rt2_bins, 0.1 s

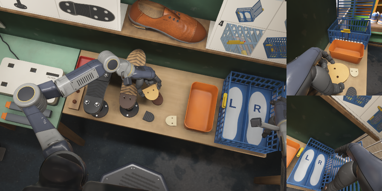R 497 -322 409, 0 0 -100, 100 0 0, 96, tips 15 -12 123, 21 106 124, 4 106 125, -13 107 122, -28 104 102. L 496 100 212, -34 -39 -86, -74 68 -2, 37, tips 16 -11 124, 15 -82 125, 6 -43 69, -10 -41 61, -21 -41 55. Base. Camera 140 -8 1407, 26 10 -96, 38 -93 0

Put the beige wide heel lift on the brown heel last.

0 128 128 128 128 128 128 0 128 128 128 128 128 128 128 128 128 128 128 128 128 128 128 128 133 130 127 129 114 196 128 128 128 128 128 128 128 128 128 128 128 128 128 128 128 128 128 128
